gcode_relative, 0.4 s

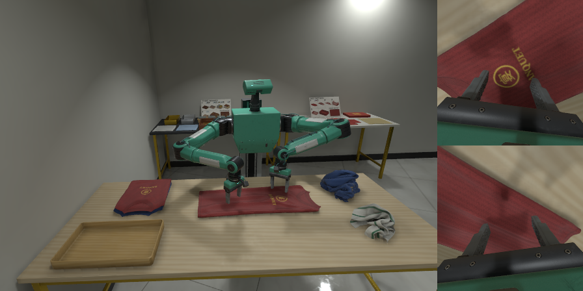R 602 -204 93, -10 -4 -99, 66 -75 -4, 75. L 527 65 94, 11 -2 -99, -64 -77 -5, 75. Base. Camera 1680 -289 797, -94 1 -35, 3 100 -3

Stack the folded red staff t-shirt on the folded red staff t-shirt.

T1 G91 G1 X-14.5 Y49.8 Z-8.3 A-1.5 B1.7 C-14.8 S74.7
T2 G91 G1 X-30.5 Y-49.9 Z-9.3 A-2.0 B-2.0 C15.5 S74.8
